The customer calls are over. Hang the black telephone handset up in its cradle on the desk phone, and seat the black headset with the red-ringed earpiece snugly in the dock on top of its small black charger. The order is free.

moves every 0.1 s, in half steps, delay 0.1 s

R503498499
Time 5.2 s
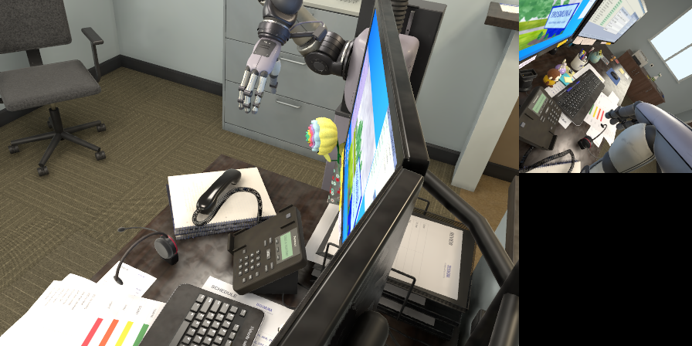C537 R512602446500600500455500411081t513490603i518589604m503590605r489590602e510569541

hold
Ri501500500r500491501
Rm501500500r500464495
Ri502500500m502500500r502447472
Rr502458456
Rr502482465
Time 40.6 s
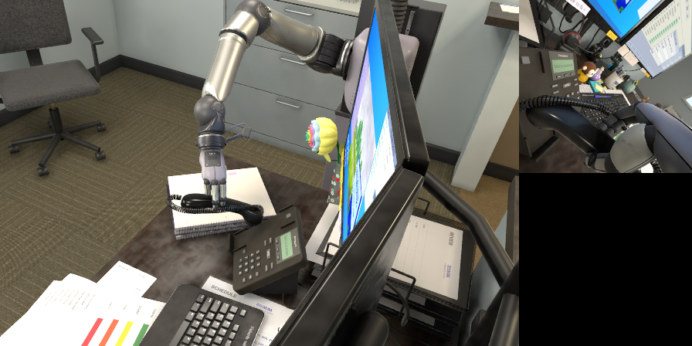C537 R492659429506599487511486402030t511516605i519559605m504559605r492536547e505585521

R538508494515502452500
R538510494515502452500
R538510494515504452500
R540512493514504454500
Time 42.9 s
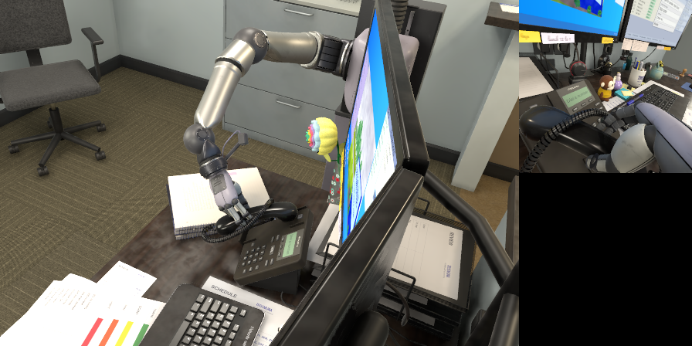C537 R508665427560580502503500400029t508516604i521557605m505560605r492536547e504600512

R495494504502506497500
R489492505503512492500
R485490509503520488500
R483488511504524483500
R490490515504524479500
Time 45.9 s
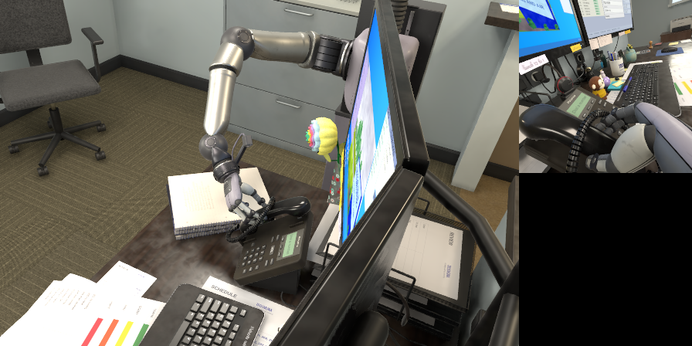C537 R516668432584550480471511405029t508516604i521557605m505560605r492536547e496604524

R507510500
R506510502
hold
R502504501
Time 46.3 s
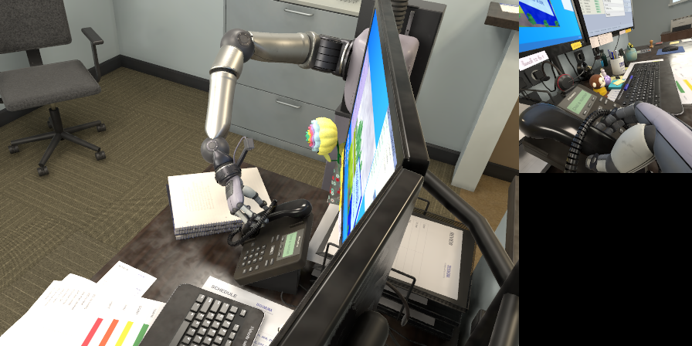C537 R517670432585550480471511405029t508516604i521557605m505560605r492536547e496605524

R500502500
R499502502
hold
hold
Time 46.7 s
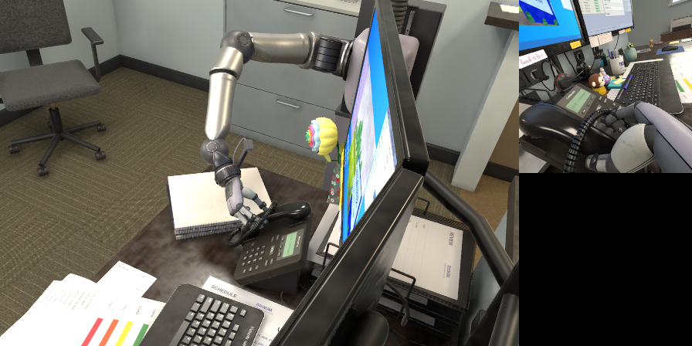C537 R517671432584550480471511405029t508516604i521557605m505560605r492536547e496606524

hold
Rt508537486i497481494r500500501
Rt506523494i498492498m500492497r500499503
Rt505501500i500508500m500506500r500499506
Rt505490500i500515500m500513500r500499506
Rt504487500i500515499m500513499r500499505
Ri499512499r500499504
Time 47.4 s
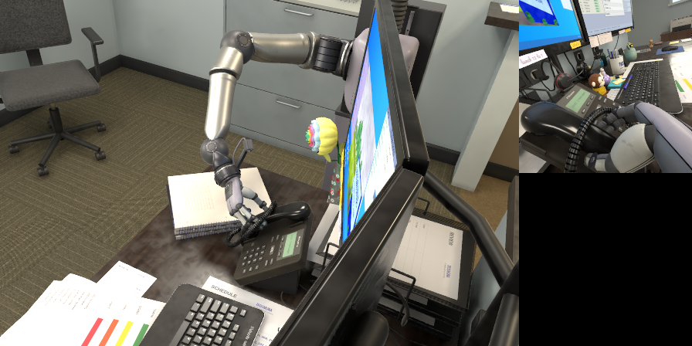C537 R517671432584549480471511405038t511515604i521565606m505566606r492534552e496606524

Rt500496500i499508499m500503500
Rt500498500m500499500r500500501
Rt500498500
Ri500501500
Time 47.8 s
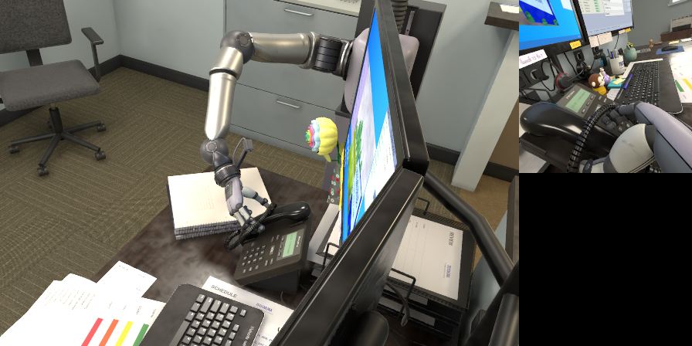C537 R517671432585549480471511405056t513507604i519577605m505574605r492534556e496606524

Ri500499500
Rt500497500
Ri500499500
R502498501i501499500
R497496501t501498500i501499500
R488490504i501499500
R473480508
R457470515
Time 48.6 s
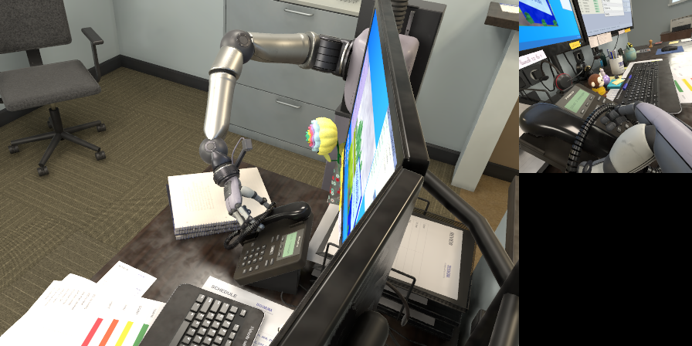C537 R516670432585549480471511405056t513505605i520574605m505573605r492534556e496606524

R442462519t500501500i500499500
R434454524500500500500i500499501
R428450529
R429446532
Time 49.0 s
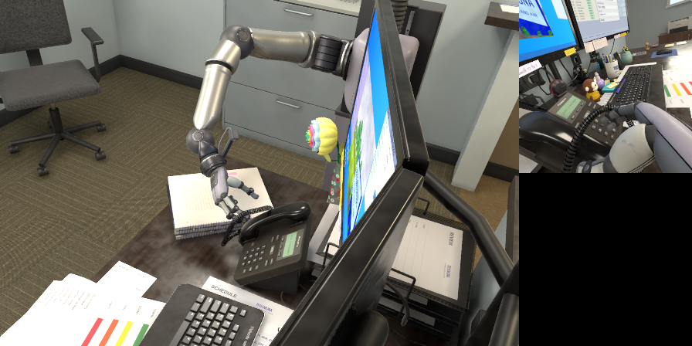C537 R507665435585549480471511405056t513505605i520573606m505573605r492534556e495604526

R430448533
R437452530
R449460526i500501499
R467474517
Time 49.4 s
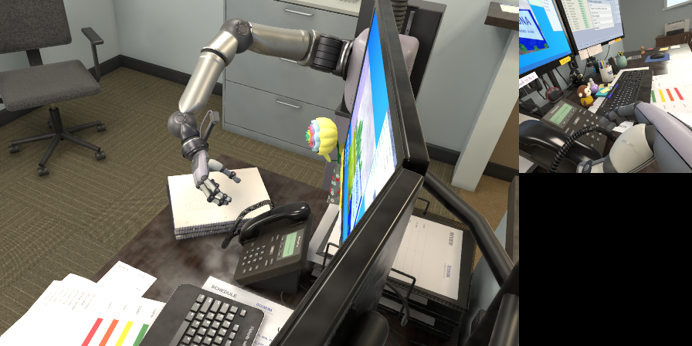C537 R496657440585549479470511405055t513505605i520572606m505573605r492534556e495601530

hold
hold
hold
hold
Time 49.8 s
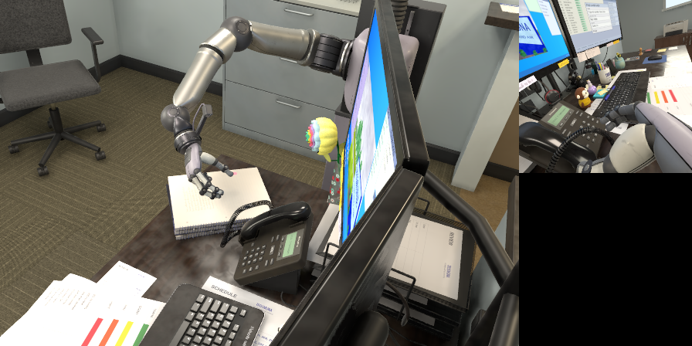C537 R493655442585549480470511405055t513505605i520573605m505573605r492534556e495600531

hold
hold
hold
hold
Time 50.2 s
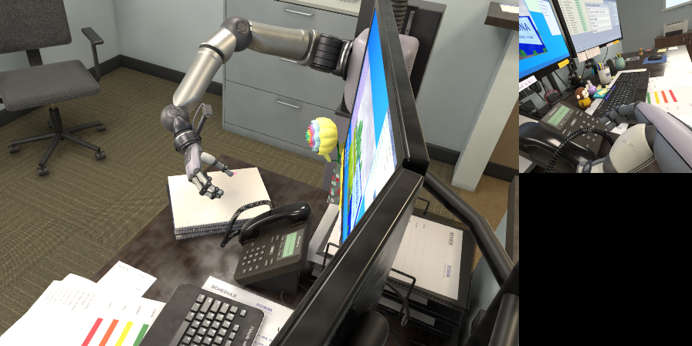C537 R493655442585549480471511405055t513505605i520573605m505573605r492534556e495600531

hold
hold
hold
hold
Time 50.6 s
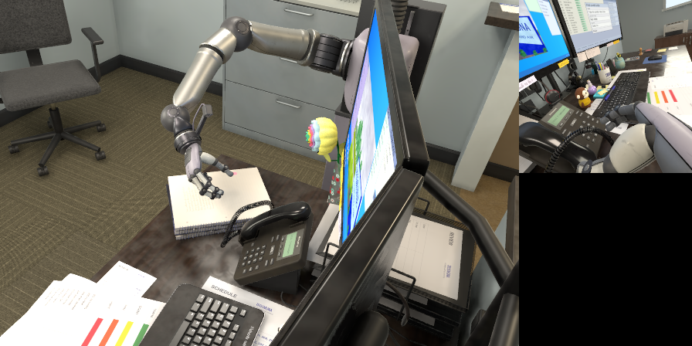C537 R493655442585549480471511405055t513505605i520573605m505573605r492534556e495600531

hold
hold
hold
hold
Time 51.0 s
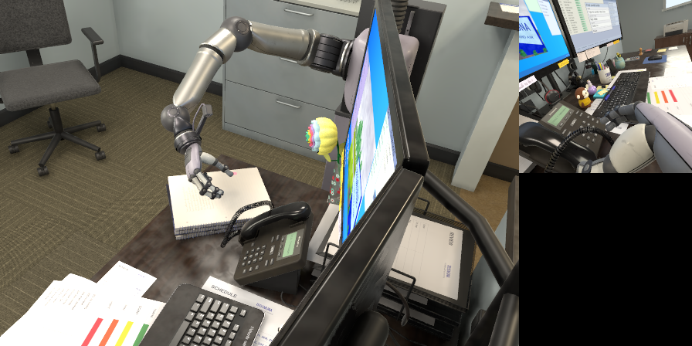C537 R493655442585549480471511405055t513505605i520573605m505573605r492534556e495600531

done
